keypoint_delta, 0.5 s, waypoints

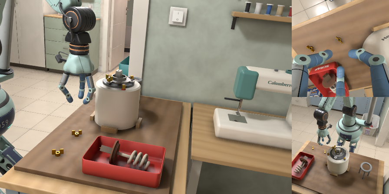R -191 333 815, 0 100 0, 87 0 50, 39, tips 0 -27 147, 24 14 147, -24 14 147. Base. Camera 494, 3 36 93, 100 -10 0

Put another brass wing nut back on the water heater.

R494588496523501496478501501t500509497i489494495m511494495 B500500500
